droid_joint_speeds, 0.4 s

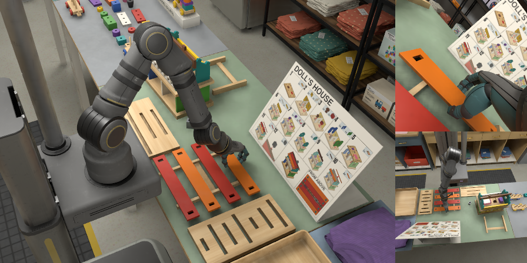R joints -24 40 -36 132 139 33 -134, 444 -49 24, 0 0 -100, 100 0 0, 38, tips 13 14 105, 20 64 105, 5 64 105. Torso joints 579. Base. Camera -86 -856 1103, 32 64 -70, 90 -44 0

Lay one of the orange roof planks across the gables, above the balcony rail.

[0.00, -0.11, -0.02, 0.04, -0.09, -0.06, 0.03, 0.73, 0.001, 0.008, -0.002, 0.001, -0.009, -0.002, 0.001, -0.007, -0.001, 0.000, 0.000, 0.000, 0.000]
